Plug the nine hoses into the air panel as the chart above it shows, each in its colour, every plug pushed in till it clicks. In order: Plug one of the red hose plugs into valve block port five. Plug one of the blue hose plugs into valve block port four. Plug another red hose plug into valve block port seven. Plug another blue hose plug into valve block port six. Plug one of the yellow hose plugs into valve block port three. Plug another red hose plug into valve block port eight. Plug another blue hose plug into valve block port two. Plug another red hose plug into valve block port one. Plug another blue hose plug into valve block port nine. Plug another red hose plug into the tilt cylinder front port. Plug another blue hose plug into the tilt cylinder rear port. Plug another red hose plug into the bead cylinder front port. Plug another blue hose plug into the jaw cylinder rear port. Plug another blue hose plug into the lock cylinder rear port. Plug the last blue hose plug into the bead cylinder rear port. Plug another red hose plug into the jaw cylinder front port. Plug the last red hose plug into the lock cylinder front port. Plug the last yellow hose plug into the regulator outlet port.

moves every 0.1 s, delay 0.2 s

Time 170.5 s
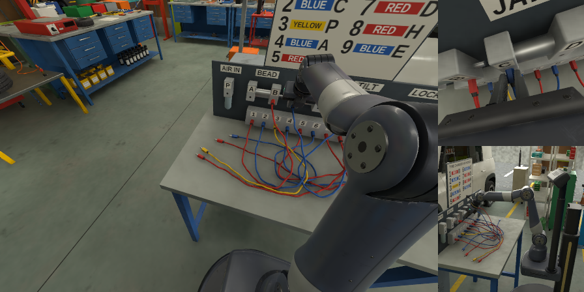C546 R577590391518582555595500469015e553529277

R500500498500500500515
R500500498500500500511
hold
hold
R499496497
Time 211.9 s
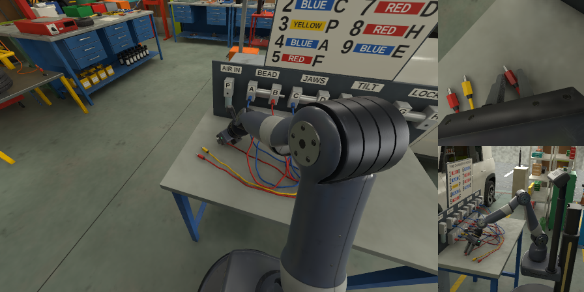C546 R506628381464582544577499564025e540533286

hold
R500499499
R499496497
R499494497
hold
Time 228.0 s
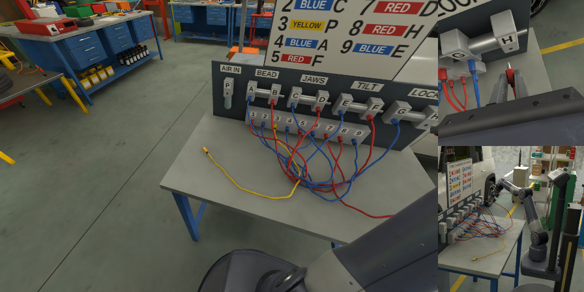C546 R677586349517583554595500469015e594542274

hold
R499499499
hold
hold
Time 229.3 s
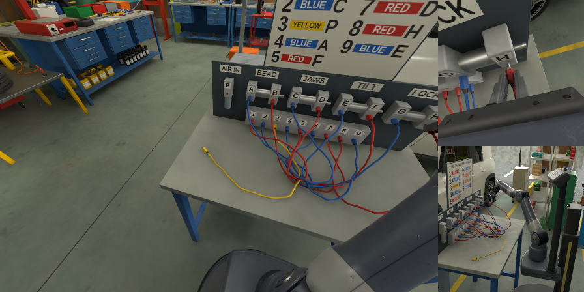C546 R682590355518582555595500469015e600548279

R503500511
hold
hold
R501500502
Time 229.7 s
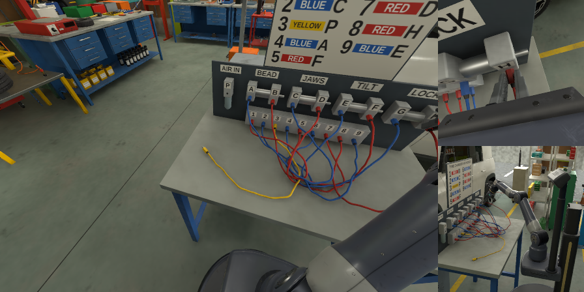C546 R683589358518583554595500469015e602551282

R499500499
R499500498
hold
hold
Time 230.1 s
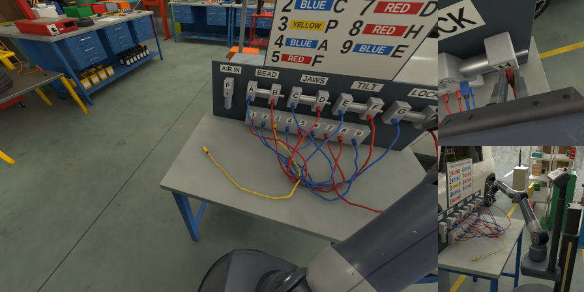C546 R683589358518582554595500469015e601550281

R499500499500500500514
R499500499500500500511
hold
hold
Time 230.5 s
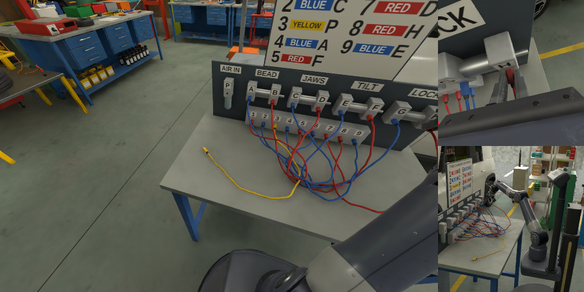C546 R683590358519582555595500469015e601549280

R499495497
R497489492
R492479484
R484470477500499500500
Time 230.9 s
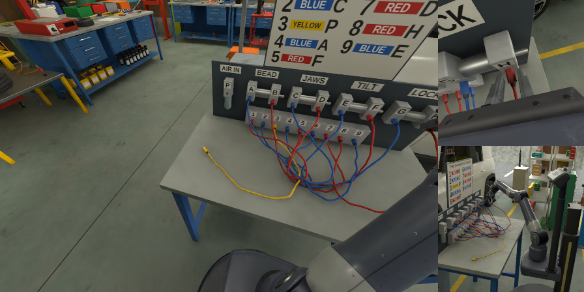C546 R683589357518582555595500469026e601549280

R472471479500497500500
R458482488500495501500
R448493497500493500500
R445499502499492500500
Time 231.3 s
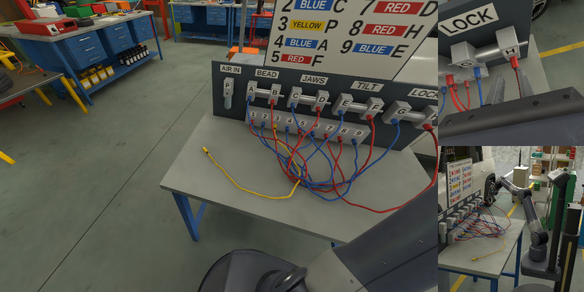C546 R676579349517582555596500470026e594541274

R444502504499492500500
R445504505500492501500
R444503505500491501500
R445503506500492500500
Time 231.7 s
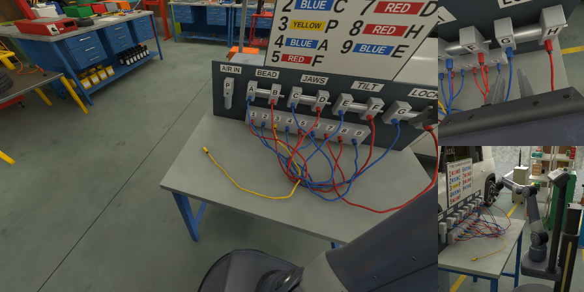C546 R653578350512582556598499481026e577531267

R445504506500492500500
R444504505500492501500
R445503505500492501500
R445503505500491500500
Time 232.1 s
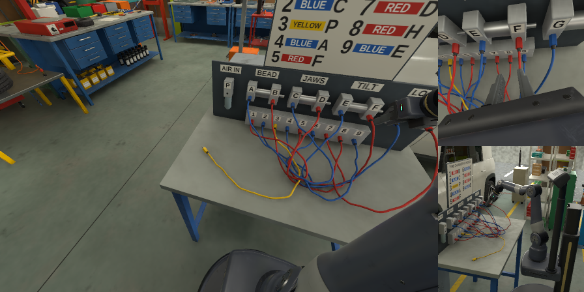C546 R631579352506582557600499491026e564526261

R444503505500491500500
R445504505500492501500
R446504505500492501500
R445504505500492500500
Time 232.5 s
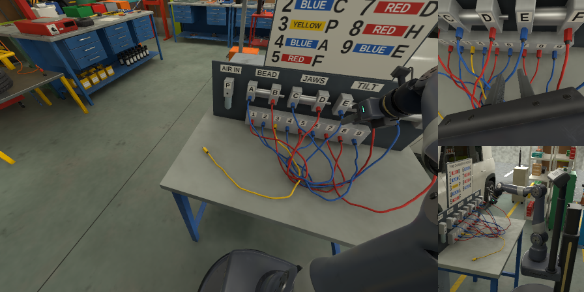C546 R607581354498582558600499504026e554524255

R445503505500492500500
R445503506500492501500
R445503506500492501500
R445504505500492500500
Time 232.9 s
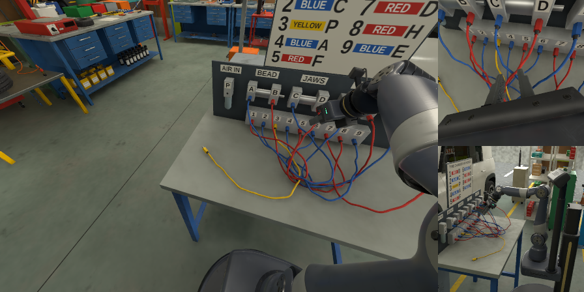C546 R583583357492582557599499516026e549524249

R445504505500492500500
R445504505500491501500
R446504505500492501500
R445503506500492501500
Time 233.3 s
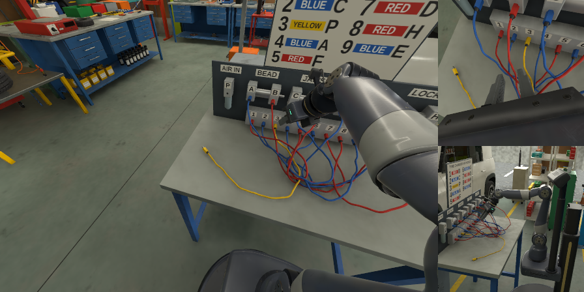C546 R556585359484582555596499529026e548524246

R445503506500492500500
R446504506500492500500
R446505505500492501500
R448506506500492501500
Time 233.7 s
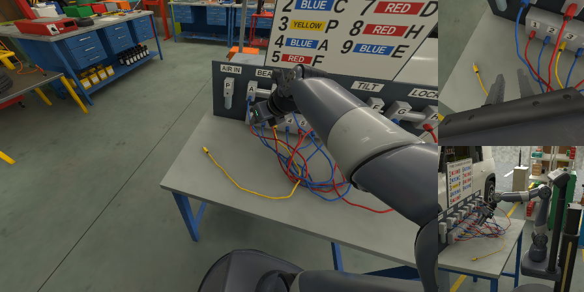C546 R531587362478582553592499540026e548524248

R451511506500493501500
R457519505500494501500
R464526504500496501500
R472531503500497501500
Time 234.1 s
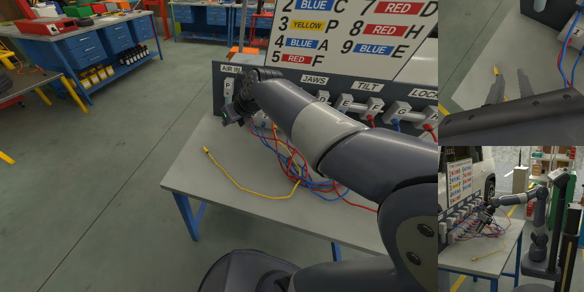C546 R508590364472582549586499550026e546524255

R478534503
R485534502
R487535502
R489534501
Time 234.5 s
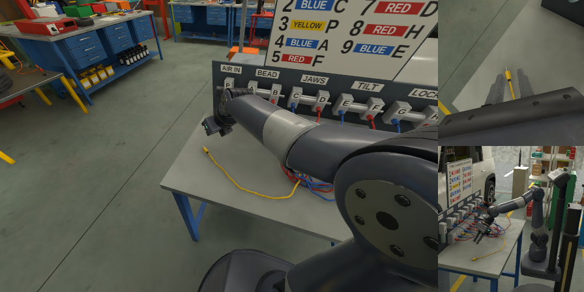C546 R495603366469582548584500554026e541525264

R490530500
R493521500
R497511500
R499504500
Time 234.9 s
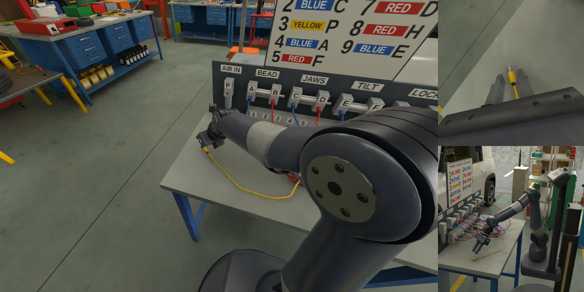C546 R490617366469582548584500554026e537528271

hold
hold
hold
hold
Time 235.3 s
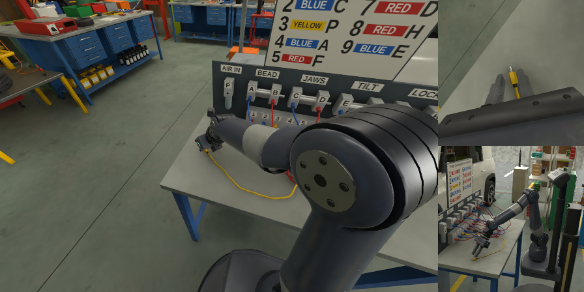C546 R489621366469582548584500554026e536528273

hold
R502499499
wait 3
R500504500
R500508499
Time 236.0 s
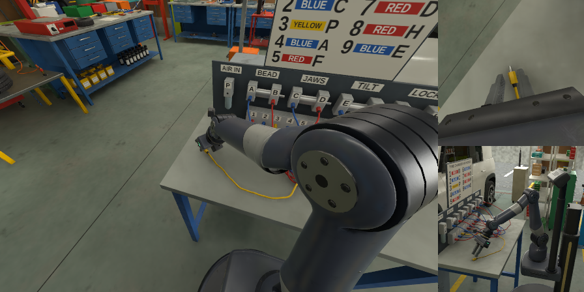C546 R489621366469582548584500554026e536528273

R500512499500499500500
R501513499
R501512499
R501509499
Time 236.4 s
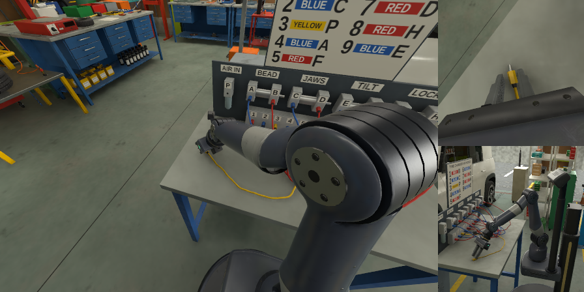C546 R489625366469582548584500555026e535529274

R500504499
hold
hold
R501499499500499500473
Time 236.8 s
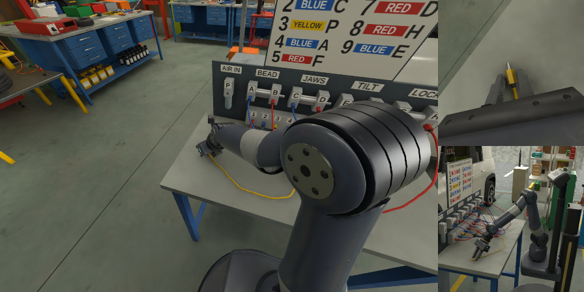C546 R489629366469582548584500555026e535530276

hold
hold
R501500500
hold
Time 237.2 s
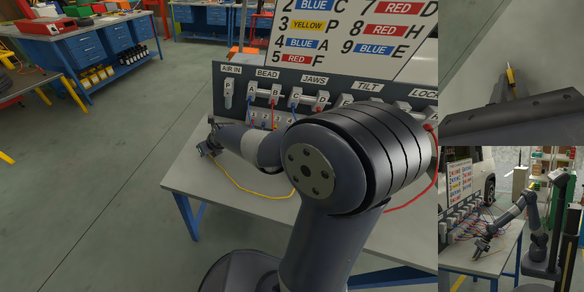C546 R489629366468582547583500556016e535530276

hold
R501491500
R501480500500501500500
R502466501501504500500
R503456502501507500500
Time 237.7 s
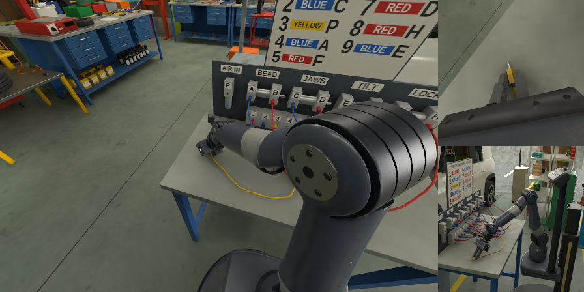C546 R489626366468582548583500556015e535529276

R504448505500512500500
R505447508500516500500
R507449511500518500500
R508453513500519500500
